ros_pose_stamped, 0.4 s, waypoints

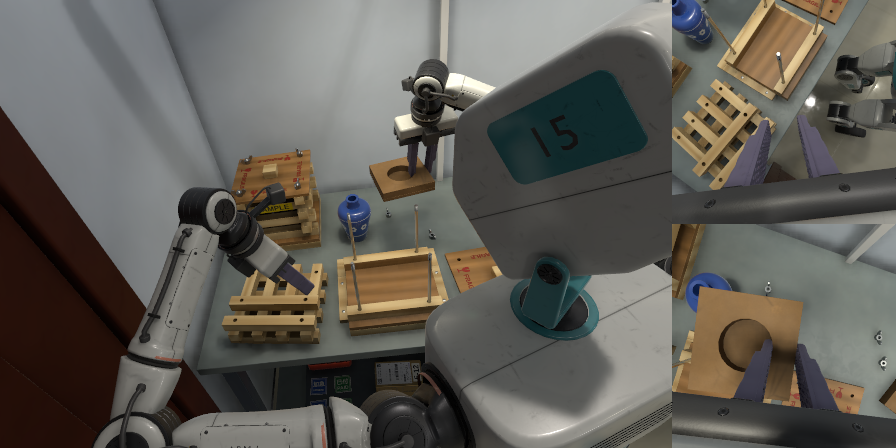R 595 -114 246, 24 -4 -97, -18 -98 0, 30. L 374 272 271, 13 -37 -92, -94 -34 1, 36. Base. Camera -154 321 846, 73 -19 -66, -37 -92 -14
right_pose: {position: {x: 0.5949, y: -0.1143, z: 0.2463}, orientation: {x: 0.988, y: -0.089, z: 0.124, w: 0.011}}
right_gripper: {position: 0.0299}
left_pose: {position: {x: 0.3744, y: 0.2722, z: 0.2708}, orientation: {x: 0.803, y: -0.562, z: 0.160, w: 0.116}}
left_gripper: {position: 0.0360}
base: {forward: 0.0000, left: 0.0000, turn_left: 0.000}

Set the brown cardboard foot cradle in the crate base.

right_pose: {position: {x: 0.5296, y: -0.0578, z: 0.2713}, orientation: {x: 0.984, y: -0.130, z: 0.123, w: 0.018}}
right_gripper: {position: 0.0273}
left_pose: {position: {x: 0.3743, y: 0.2723, z: 0.2710}, orientation: {x: 0.803, y: -0.562, z: 0.161, w: 0.116}}
